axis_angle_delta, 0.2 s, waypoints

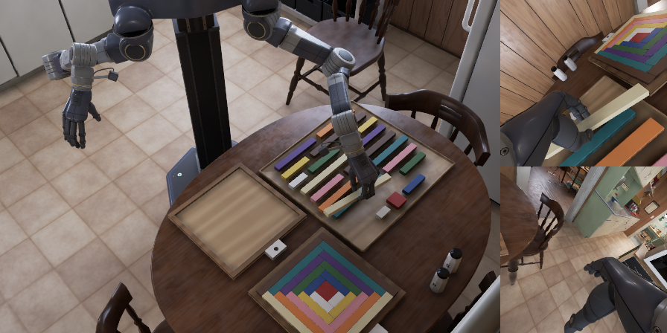R 331 -400 264, 0 0 -100, 88 -48 0, 96, tips 15 -12 123, 21 106 124, 4 106 125, -13 107 122, -28 104 102. L 625 391 71, 4 -1 -100, -93 -37 -4, 18, tips 15 -30 124, 24 -63 125, 6 -64 125, -10 -40 58, -21 -41 53. Base. Camera 1575 -97 1434, -64 10 -76, 21 98 -5

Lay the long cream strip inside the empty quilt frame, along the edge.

right position: 0.1 0.0 0.0; rotation: -0.25 0.60 -0.76 0.1
left position: 0.4 -14.8 0.1; rotation: -0.07 -0.24 -0.97 25.1; gripper: 0.4; thumb: 0.2 -1.9 -0.6; index: -0.2 1.0 -0.3; middle: 0.0 0.9 -0.4; ring: -0.1 -0.2 -0.2; little: 0.0 -0.1 -0.2
base: 0.0 0.0 0.0
